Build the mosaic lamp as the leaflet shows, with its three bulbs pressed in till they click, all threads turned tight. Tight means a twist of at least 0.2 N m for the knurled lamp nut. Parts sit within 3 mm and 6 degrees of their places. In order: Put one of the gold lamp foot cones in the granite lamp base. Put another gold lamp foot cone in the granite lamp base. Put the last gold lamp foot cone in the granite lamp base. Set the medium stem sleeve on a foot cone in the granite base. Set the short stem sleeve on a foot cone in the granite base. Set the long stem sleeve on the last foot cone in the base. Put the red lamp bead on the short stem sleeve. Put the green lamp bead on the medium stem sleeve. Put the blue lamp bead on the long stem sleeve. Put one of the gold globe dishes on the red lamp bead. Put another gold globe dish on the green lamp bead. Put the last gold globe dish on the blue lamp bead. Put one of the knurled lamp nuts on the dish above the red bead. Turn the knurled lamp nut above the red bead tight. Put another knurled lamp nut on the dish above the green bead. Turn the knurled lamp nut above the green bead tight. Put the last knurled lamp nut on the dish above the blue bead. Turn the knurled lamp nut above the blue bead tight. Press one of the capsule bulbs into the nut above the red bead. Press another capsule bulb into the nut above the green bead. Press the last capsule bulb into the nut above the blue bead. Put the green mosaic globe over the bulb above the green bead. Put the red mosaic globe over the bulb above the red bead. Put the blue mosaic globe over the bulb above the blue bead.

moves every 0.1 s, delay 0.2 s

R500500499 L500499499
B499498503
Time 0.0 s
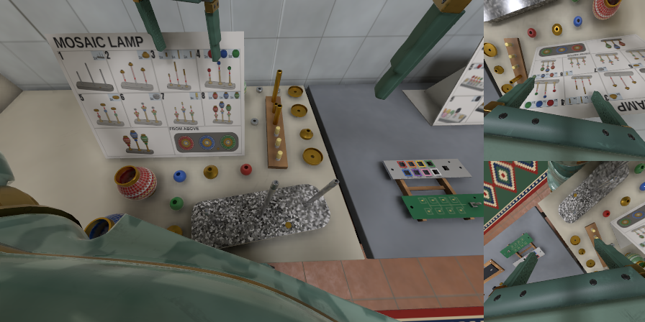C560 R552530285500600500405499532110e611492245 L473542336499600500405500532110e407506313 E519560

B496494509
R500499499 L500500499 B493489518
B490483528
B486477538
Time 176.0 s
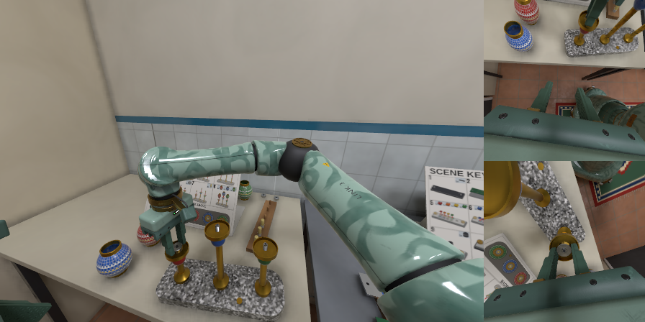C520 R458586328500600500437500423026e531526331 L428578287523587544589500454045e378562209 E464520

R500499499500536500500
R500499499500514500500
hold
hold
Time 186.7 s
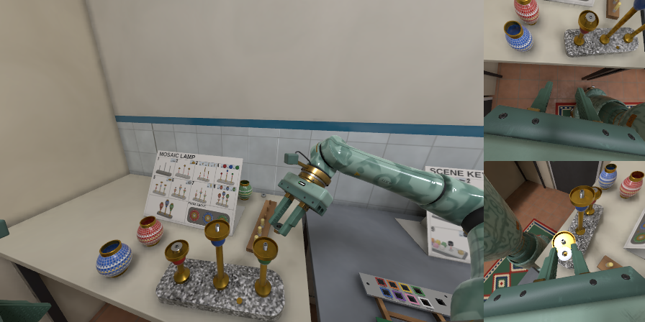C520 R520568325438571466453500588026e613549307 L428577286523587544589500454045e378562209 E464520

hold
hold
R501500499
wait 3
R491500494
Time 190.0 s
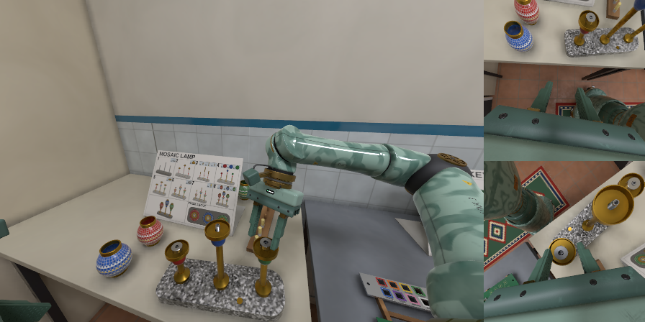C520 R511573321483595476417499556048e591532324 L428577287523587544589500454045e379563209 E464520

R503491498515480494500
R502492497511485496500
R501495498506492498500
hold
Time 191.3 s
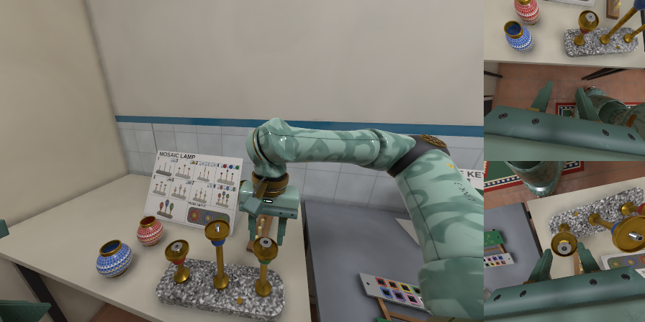C520 R513574320500600500403500523048e585527326 L428577287523587544589500454045e379563209 E464520

hold
hold
R501500500500500500460
R501500500500500500460
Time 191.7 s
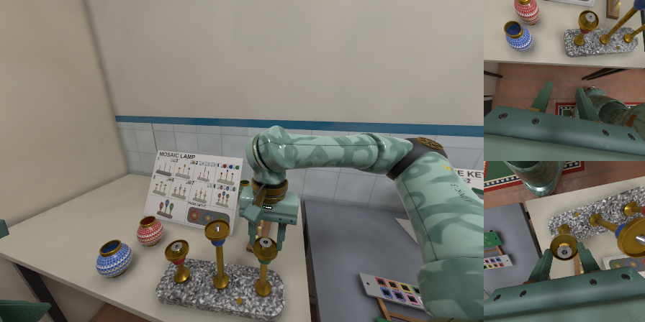C520 R513575320500600500403500523048e585528326 L428577287523587544589500454045e379563209 E464520

R500499500500500500467
hold
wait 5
R501499499500500500510
R501499499500500500509
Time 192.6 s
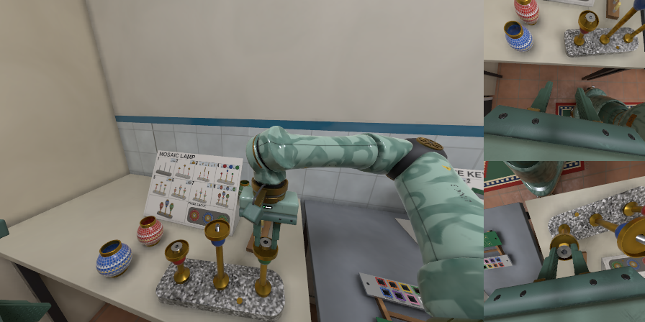C520 R513575320500600500403500524026e585528326 L428577287523587544589500454045e379563209 E464520

hold
R500500500
R500501500500487500500
R500502500500464500500
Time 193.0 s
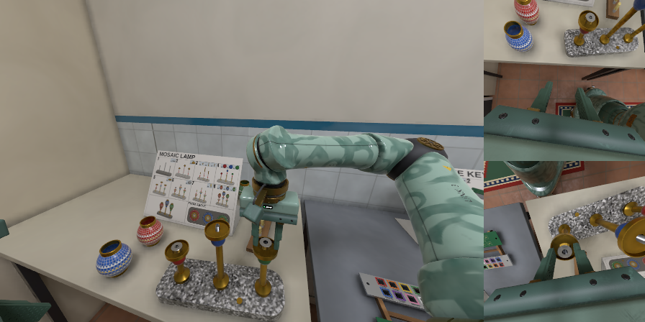C520 R513575320500600500403500524035e585528326 L428577287523587544589500454045e379563209 E464520

R500502499500448500500
R500501499500443500500
R500500499500443500500
R500500500500443500500
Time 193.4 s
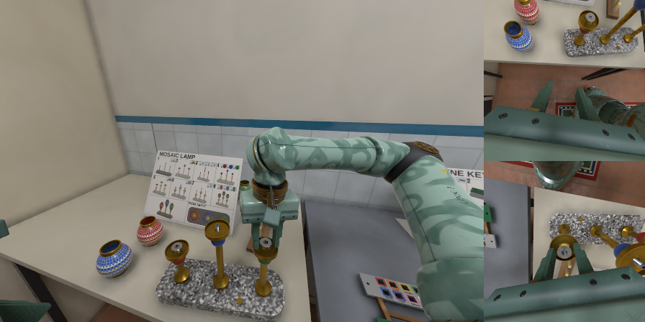C520 R513576320500600500405500469035e585532328 L428577287523587544589500454045e379563209 E464520

R500500500500442500500
R500500499500443500500
R501500499500443499500
R501499500500443499500
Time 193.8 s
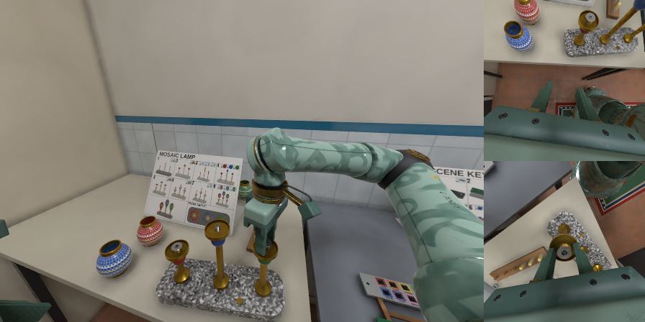C520 R513576320499600500461500408035e584536329 L428577287523587544589500454045e379563209 E464520

R500499500500442500500
R500500499500443500500
R500500499500443500500
R500500499500443500500
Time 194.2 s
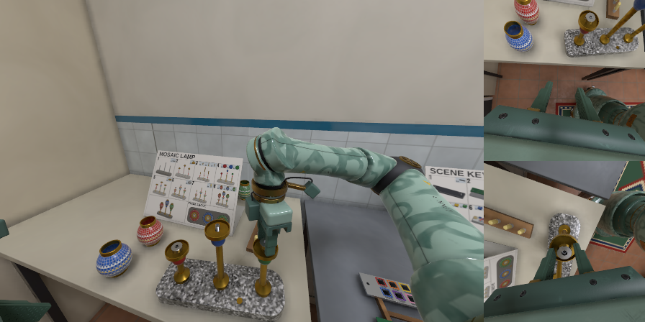C520 R513576320500600500543500410035e582540330 L428577287523587544589500454045e379563209 E464520

R500500500500443500500
R501499499500443500500e499502500
R500499499500455500465
R500499499500477500500
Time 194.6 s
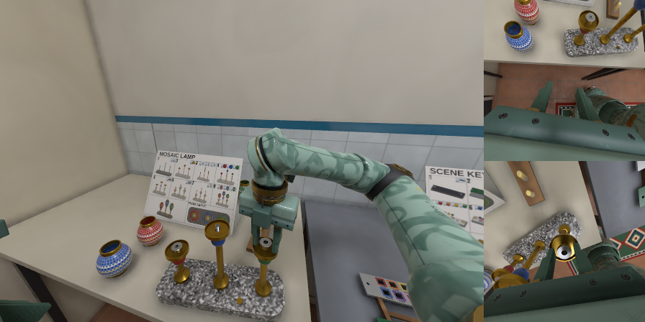C520 R513576320500600500596500473035e581544331 L428577287523587544589500454045e379563209 E464520

hold
hold
R500500500500513500500
R500501500500535500500
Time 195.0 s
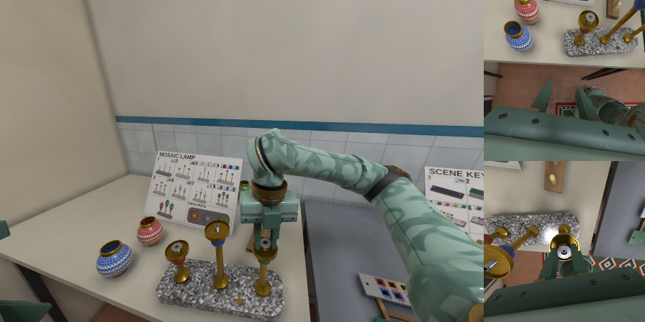C520 R513576320500600500600500504024e581544331 L428578287523587544589500454045e379563209 E464520

R500501500500550500500
R501501500500555500500
R501501500500556500500
R501501500500556500500
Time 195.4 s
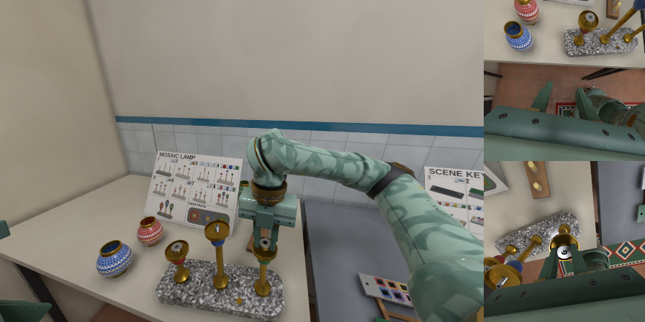C520 R513576320500600500588500453024e582541331 L428578287523587544589500454045e379563209 E464520

R501501500500556500500
R501501500500556500500
R501501499500555500500
R501501499500555500500
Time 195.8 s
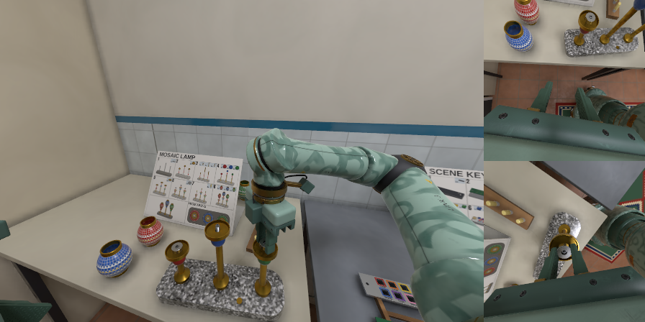C520 R513576320500600500526500403024e584536329 L428578287523587544589500454045e379563209 E464520

R501501499500555500500
R501501499500556500500
R501501499500555500500
R501501499500555499500
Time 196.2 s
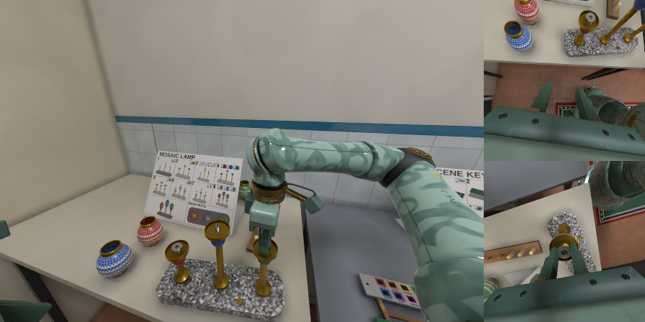C520 R513576320499600500448500415024e585532328 L428578287523587544589500454045e379563209 E464520

R501501499500555499500
R501501499500556500500
R501501499500556500500
R501501499500555500500
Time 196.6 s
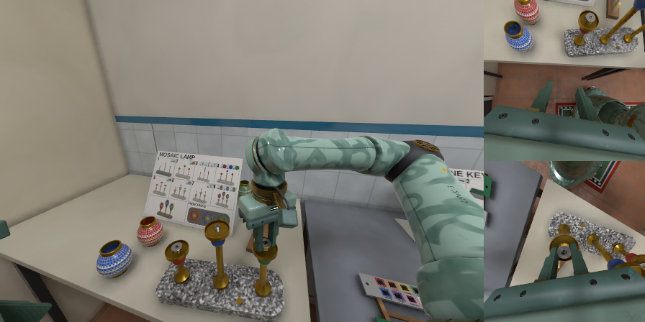C520 R513577320500600500402500480024e585528326 L428578287523587544589500454045e379563209 E464520

R501501499500543500500
R501501499500521500500
hold
hold
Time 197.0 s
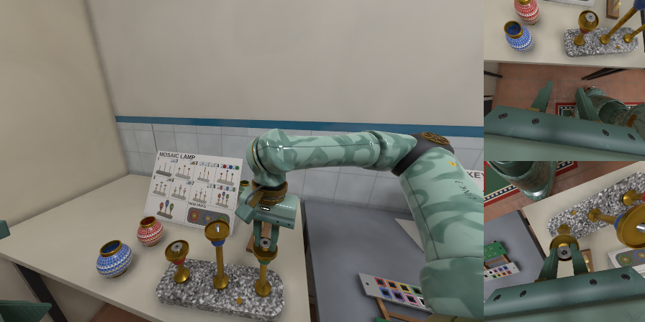C520 R513577320500600500411500546024e586525325 L428578287523587544589500454045e379563209 E464520

R501501499500500500511
hold
R500500499
hold
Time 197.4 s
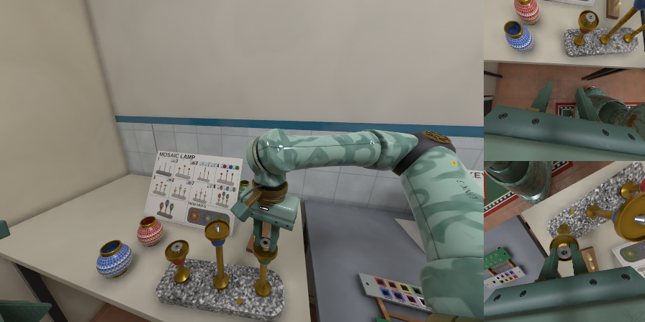C520 R513577320500600500412500548035e586525325 L428578287523587544589500454045e379563209 E464520

R500499499500496500500
R500499500500477500500
R500499500500457500500
R500499500500447500500
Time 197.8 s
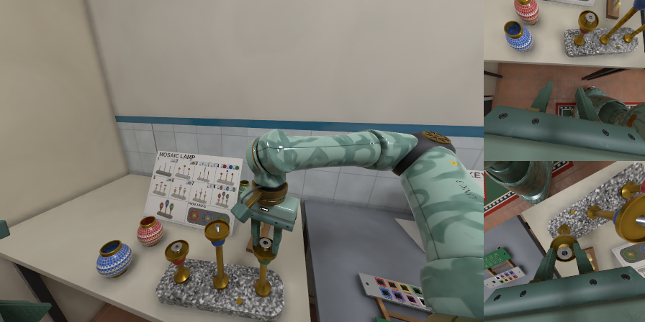C520 R513577320500600500409500542035e586525325 L428578287523587544589500454045e379563209 E464520

R501499499500445500500
R501500499500445500500
R500500500500445500500
R500500500500445500500
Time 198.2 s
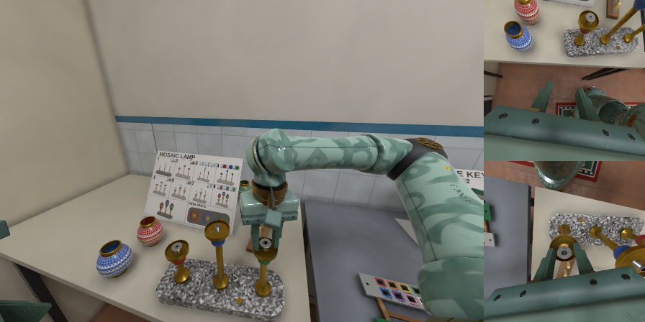C520 R513576320500600500406500467035e585530327 L428578287523587544589500454045e379563209 E464520

R500500500500445500500
R500500499500445500500
R500500499500445500500
R500500499501445500500
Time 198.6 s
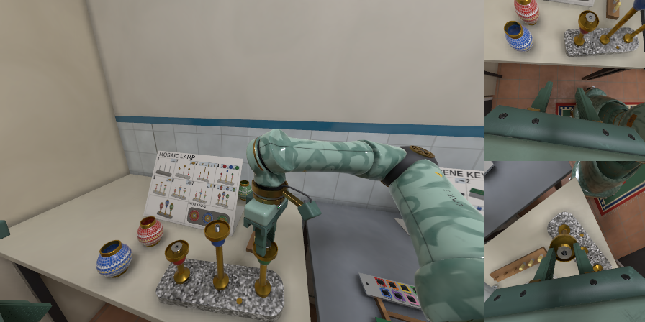C520 R513577320500600500459499409035e584534328 L428578287523587544589500454045e379563209 E464520

R500500499501446500500
R500500499500446499500
R500499500500445499500
R500499500500445500500
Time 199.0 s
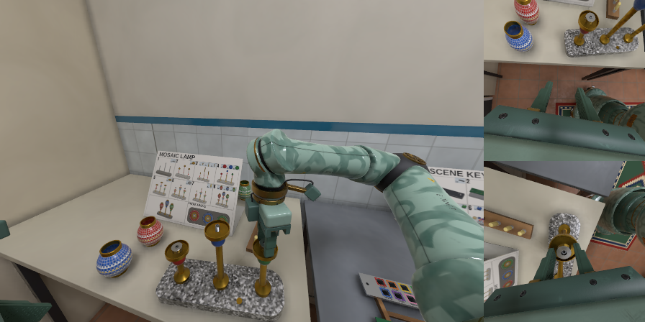C520 R513577320500600500539500408035e583538330 L428578287523587544589500454045e379563209 E464520

R501500499500446500500
R501500499500445500500
R500500500500449500465
R500500500500468500500
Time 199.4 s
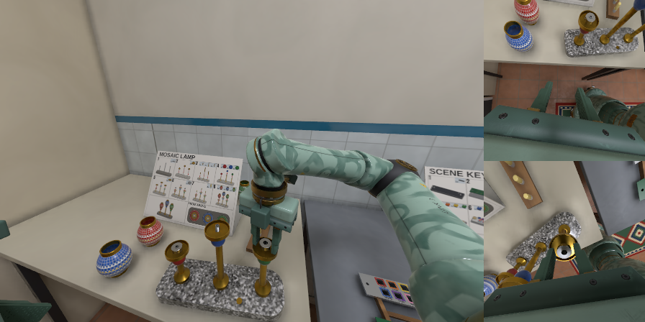C520 R513577320500600500593500464035e582542331 L428578287523587544589500454045e379563209 E464520

hold
R500500499500498500500
R500500499500504500500
R500500499500523500500
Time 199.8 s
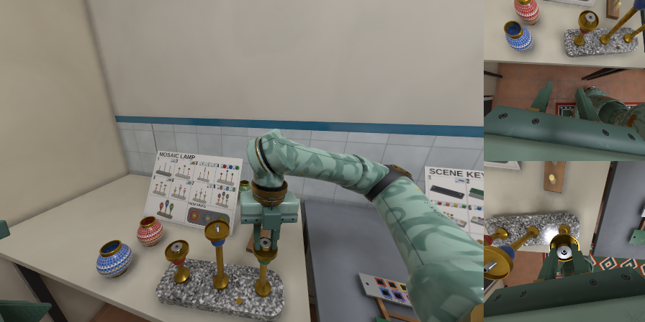C520 R513577320500600500600500503026e581544331 L428578287523587544589500454045e379563209 E464520

R500500500500543500500
R500500500500553500500
R501500500500555500500
R501500500500555500500
